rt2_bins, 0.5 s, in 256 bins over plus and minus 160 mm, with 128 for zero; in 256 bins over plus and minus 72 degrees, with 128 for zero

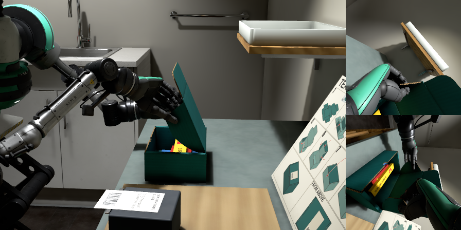R 537 -96 955, 79 -7 -61, 9 100 0, 0, tips 13 33 123, 20 47 125, 4 46 123, -12 63 121, -28 49 109. L 561 101 954, 83 -53 14, -53 -84 -3, 0, tips 18 -38 124, 21 -51 124, 4 -54 126, -12 -56 123, -27 -57 109. Base. Camera 583 -1133 1245, -4 96 -26, 100 5 1

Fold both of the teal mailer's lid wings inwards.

0 118 128 113 127 119 128 255 129 129 127 128 127 128 129 127 128 128 128 128 130 126 128 119 130 113 127 126 127 255 128 127 127 128 129 128 128 127 129 127 126 128 128 128 128 128 128 128
